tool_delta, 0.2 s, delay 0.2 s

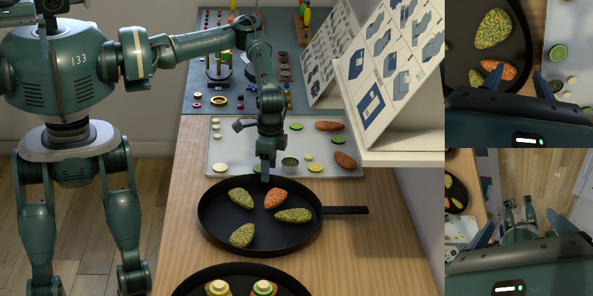R -443 539 1234, 0 100 0, -97 0 -24, 110. L 118 946 1396, 0 100 -1, 31 1 95, 61. Base. Camera 1014, 0 53 85, 100 1 0

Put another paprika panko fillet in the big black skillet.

R500500500 L474526501500500465500 B500500500
